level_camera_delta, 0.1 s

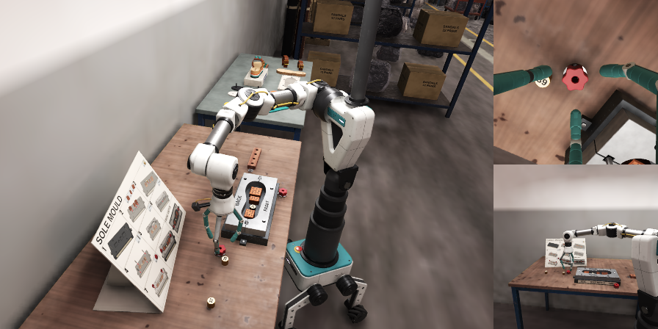R -30 848 825, -1 100 0, 15 0 99, 69, tips 0 -40 200, 35 20 200, -36 21 200. Base. Camera 900, 4 55 84, 100 -7 0

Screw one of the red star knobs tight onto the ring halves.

R500519499500502500482t500507500i493496500m507496500 B500500500
